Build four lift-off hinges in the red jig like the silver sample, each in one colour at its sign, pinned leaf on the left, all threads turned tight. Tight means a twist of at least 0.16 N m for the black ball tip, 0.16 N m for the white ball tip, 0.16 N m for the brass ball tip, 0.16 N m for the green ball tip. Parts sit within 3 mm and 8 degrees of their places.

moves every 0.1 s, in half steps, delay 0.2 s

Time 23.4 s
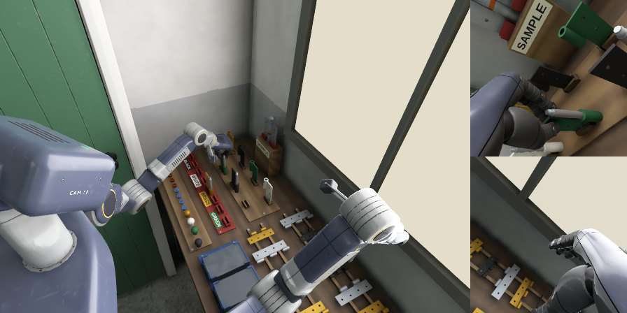C541 R577645339500600500584500554096t515488623i521606624m504606625r487607622l472604602e522660315 L491699480489594533408504460000t515461624i524447626m505447625r490460558l479460553e417682408

L499442494r499499499l500499499
L494442485
L487452470e493490510
L479470444r500498499l500500499
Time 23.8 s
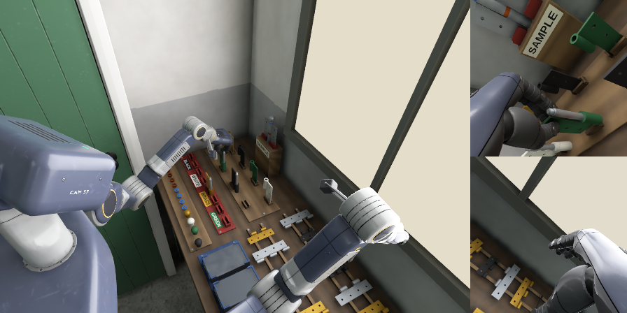C541 R577645339500600500584500554096t515488623i521606624m504606625r487607622l472604602e522660315 L490689479490594533408504460000t515461624i524447626m505447625r490458557l478458552e418679412

L476488419
L490500404
L507506398
L520510394
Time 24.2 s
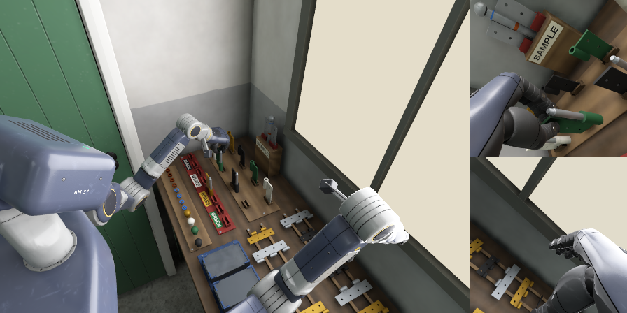C541 R577645339500600500584500554096t515488623i521606624m504606625r487607622l472604602e522660315 L487686464490594534408504460000t515461624i524447626m505447625r490457556l478458551e414684406

L524510395498498499500
L519510396e508522466
L509510399e503522467
L495510404499500502500
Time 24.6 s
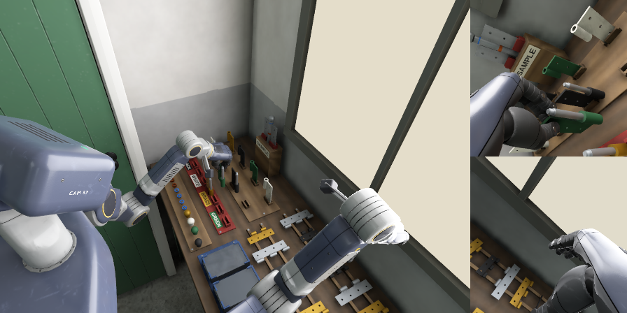C541 R577645338500600500584500554096t515488623i521606624m504606625r487607622l472604602e522660315 L491688444490594533409505459000t515461624i524447626m505447625r490457556l478458551e416690397

L482510414
L480508437
L485504461
L492502481
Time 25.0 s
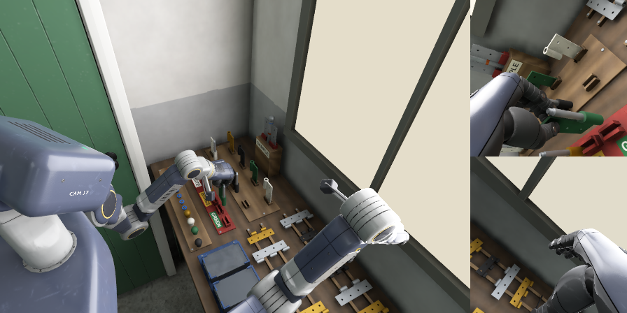C541 R577645338500600500584500554096t515488623i521606624m504606625r487607622l472604602e522660315 L490691424490594533409504459000t515461624i524447626m505447625r490457556l478458551e415696387

L496500495
hold
hold
hold
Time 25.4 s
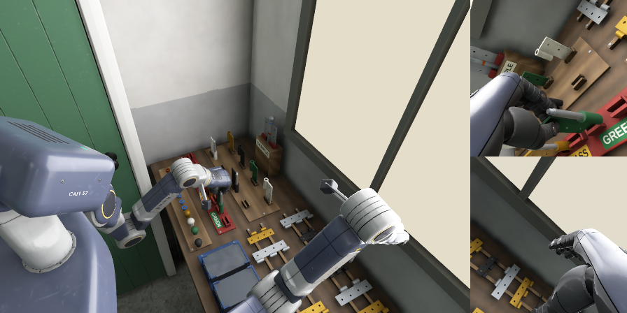C541 R577645338500600500584500554096t515488623i521606624m504606625r487607622l472604602e522660315 L489691422490594533409504459000t515461624i524447626m505447625r490457556l478458551e415697386

hold
L502502494500498500500
L506508492500496500500
L506514492
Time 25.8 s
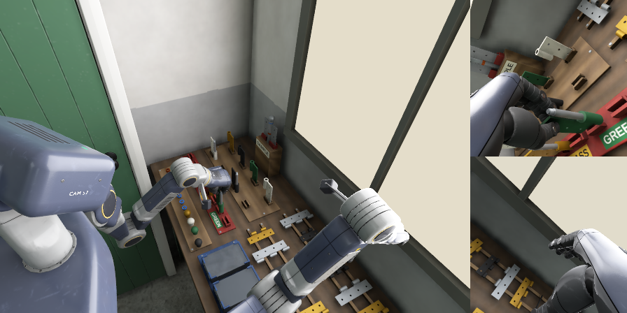C541 R577645338500600500584500554096t515488623i521606624m504606625r487607622l472604602e522660315 L489691422490594533409504459000t515461624i524447626m505447625r490457556l478458551e415697386

L504518495
L497524500498500499500
L495526504497500498500
L495522504495500496500
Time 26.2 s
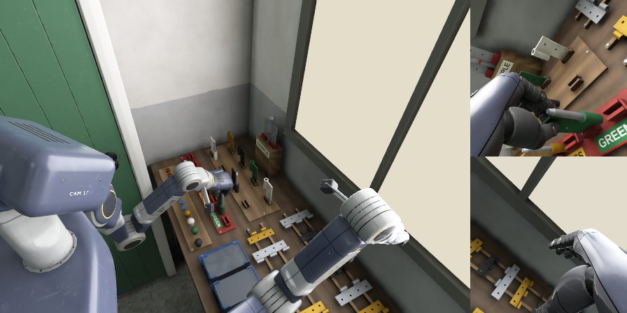C541 R577645338500600500584500554096t515488623i521606624m504606625r487607622l472604602e522660315 L490695421489594532409504458000t515461624i524447626m505447625r490457556l478458551e414698381

L495516504495500496500
hold
L498500499
hold
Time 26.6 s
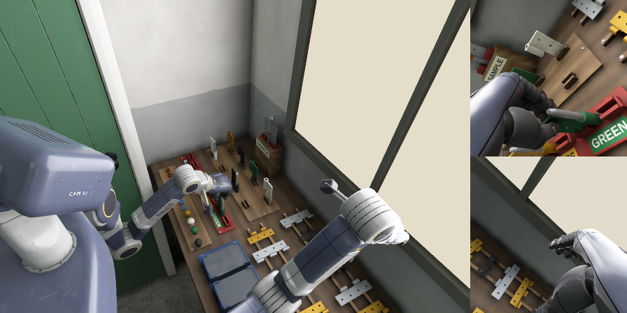C541 R577645338500600500584500554096t515488623i521606624m504606625r487607622l472604602e522660315 L489700422491595529410505458000t515461624i524447626m505447625r490457556l478458551e413700377

hold
Lt501480492i497512495m500508496
hold
L498500499
L497500500
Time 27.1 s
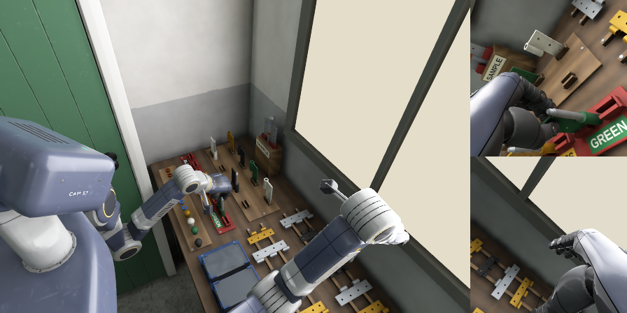C541 R577645338500600500584500554096t515488623i521606624m504606625r487607622l472604602e522660315 L489700422491595529410505458000t514461624i524447626m506447625r490457556l478458551e413700377

hold
hold
hold
L498502499t501490497i499506498m500504498
